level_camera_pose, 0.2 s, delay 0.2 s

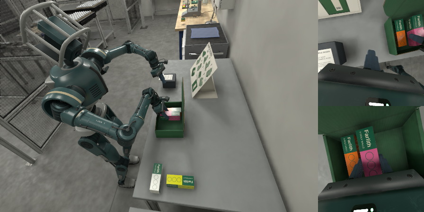R -29 750 686, 46 89 -4, -8 -1 -100, 44. L -36 653 924, 36 92 -18, -49 2 -87, 0. Base. Camera 1701, -8 69 72, 99 11 0
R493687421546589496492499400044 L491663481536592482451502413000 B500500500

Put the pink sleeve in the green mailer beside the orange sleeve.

R493694423546589496492499400036 L491663481535592482451501413000
